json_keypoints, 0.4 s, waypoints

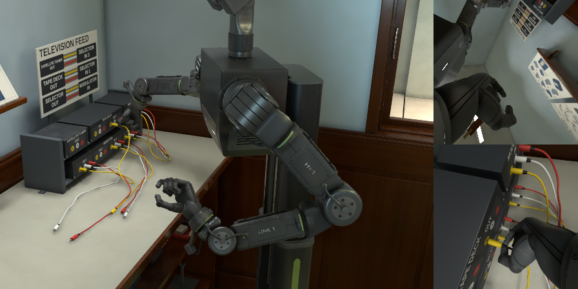R 326 -744 140, 77 24 -59, -35 -61 -71, 0, tips 14 31 90, 16 45 92, 6 37 57, -8 33 52, -17 33 46. L 284 156 292, 91 3 41, 17 89 -43, 11, tips 14 -23 91, 14 -56 92, 6 -37 63, -8 -34 56, -18 -33 50. Base. Camera 420 1407 892, -21 -91 -36, -98 21 3
{"right": {"points": [233.7, -773.1, 210.6, 329.6, -737.8, 147.1, 322.6, -749.9, 132.9], "thumb": [13.9, 30.9, 90.5], "index": [15.7, 44.6, 92.2], "middle": [5.5, 36.5, 56.7], "ring": [-8.0, 33.4, 51.6], "little": [-17.2, 32.9, 46.3]}, "left": {"points": [174.4, 152.8, 242.5, 286.4, 169.6, 285.0, 281.3, 142.5, 298.3], "thumb": [14.3, -23.1, 90.7], "index": [14.3, -55.7, 92.1], "middle": [5.6, -36.9, 62.6], "ring": [-8.3, -33.9, 55.7], "little": [-18.0, -33.0, 50.2]}, "base": [0.0, 0.0, 0.000]}

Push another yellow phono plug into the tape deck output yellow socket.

{"right": {"points": [242.9, -778.8, 212.8, 339.0, -743.5, 149.5, 332.0, -755.7, 135.1], "thumb": [17.7, 52.0, 75.5], "index": [20.7, 24.6, 75.1], "middle": [5.6, 37.1, 53.1], "ring": [-7.9, 33.4, 49.0], "little": [-17.2, 32.9, 44.0]}, "left": {"points": [174.9, 152.7, 242.5, 286.9, 169.6, 284.9, 281.8, 142.5, 298.1], "thumb": [14.4, -22.5, 90.7], "index": [14.3, -55.5, 92.0], "middle": [5.5, -36.9, 62.7], "ring": [-8.5, -34.1, 54.9], "little": [-17.4, -33.1, 49.6]}}
